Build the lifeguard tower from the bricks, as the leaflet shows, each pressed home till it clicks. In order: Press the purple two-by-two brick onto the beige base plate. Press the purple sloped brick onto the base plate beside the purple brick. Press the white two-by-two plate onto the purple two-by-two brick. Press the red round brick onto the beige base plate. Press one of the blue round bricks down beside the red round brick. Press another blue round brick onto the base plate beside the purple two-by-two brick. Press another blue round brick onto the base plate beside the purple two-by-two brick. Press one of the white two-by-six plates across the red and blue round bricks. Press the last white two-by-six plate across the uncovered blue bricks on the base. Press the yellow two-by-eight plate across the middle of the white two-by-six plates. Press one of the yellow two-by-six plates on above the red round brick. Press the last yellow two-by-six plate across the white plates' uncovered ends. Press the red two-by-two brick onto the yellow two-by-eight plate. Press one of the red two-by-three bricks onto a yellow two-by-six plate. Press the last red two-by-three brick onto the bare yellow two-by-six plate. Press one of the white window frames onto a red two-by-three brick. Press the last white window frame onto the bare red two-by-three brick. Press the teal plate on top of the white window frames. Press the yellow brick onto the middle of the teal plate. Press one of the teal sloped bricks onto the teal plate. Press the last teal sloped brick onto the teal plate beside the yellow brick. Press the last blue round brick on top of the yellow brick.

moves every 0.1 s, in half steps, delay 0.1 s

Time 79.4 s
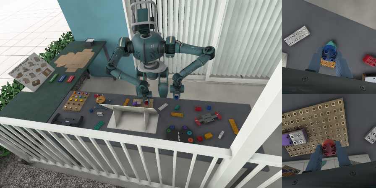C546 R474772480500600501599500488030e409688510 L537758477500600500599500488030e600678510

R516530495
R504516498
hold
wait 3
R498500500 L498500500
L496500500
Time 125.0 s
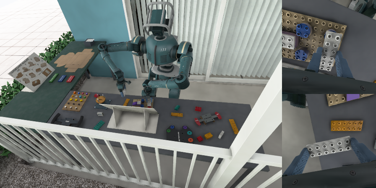C546 R420764514500600500488500401095e386678574 L479774487500600501599500488031e542693454

hold
hold
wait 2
L500500498
L502500498
hold
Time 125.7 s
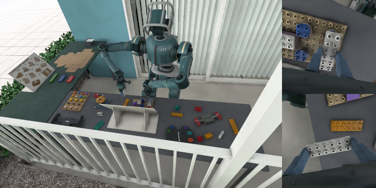C546 R420764514500600500488500401095e386678574 L479774487500600500599500488031e541692454

hold
hold
L498504500498502500500
L496506500496502500500
L498508502
L498508502
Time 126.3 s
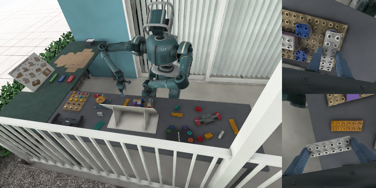C546 R420764514500600500488500401095e386678574 L478775487500600498599500487031e540692454

L500510500
L500508500
L500510500
L502514500
L502522500
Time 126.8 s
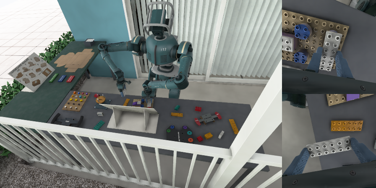C546 R420764514500600500488500401095e386678574 L478777487500600498599500487031e540693454

L502528500
L504528500
L504534500
L504536500
L504536500
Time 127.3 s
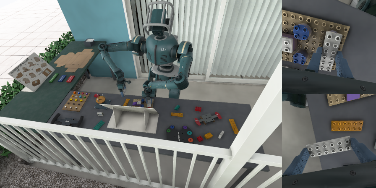C546 R420764515500600500488500401095e386678573 L478778487499600498599501487031e540694454

hold
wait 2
L502516500
L502504500
L500500500
L500500500502500498510
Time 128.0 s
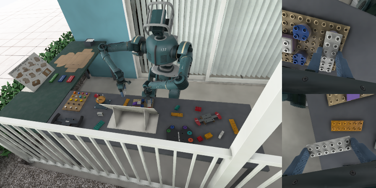C546 R420765514500600500488500401095e386678574 L478778487499600498599501487031e540695454

hold
hold
hold
hold
hold
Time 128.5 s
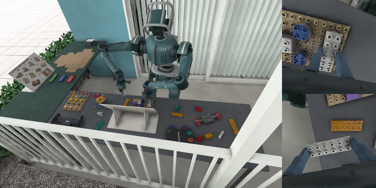C546 R420764514500600500488500401095e386678574 L478778487500600498599500487033e540695454

hold
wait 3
L500498500
L500488500
R502500498 L502476500
R512502492 L506466498e508474494
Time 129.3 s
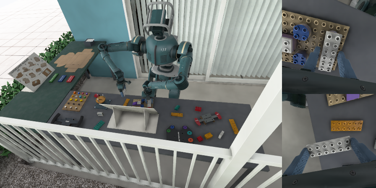C546 R420764514500600500488500401095e386678574 L478777487500600499599500487041e540694454

R527502485 L518462497
R549504470 L548468490
R572506457 L579476483502498500505
R588508447 L599488476e601480484
R596508444 L607496476e608480490
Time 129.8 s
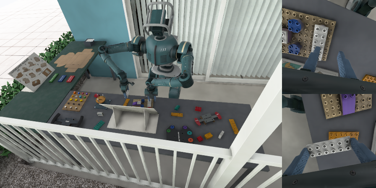C546 R432765507500600500488500401095e390679556 L490769484500600499599500488046e556687451

R598508442 L609498476e612486500
R596508444 L611498476500498498500e620488509
R590514446 L613498474e623490521
R580522453 L613498474e631488533
R551526468 L609498474e626494547
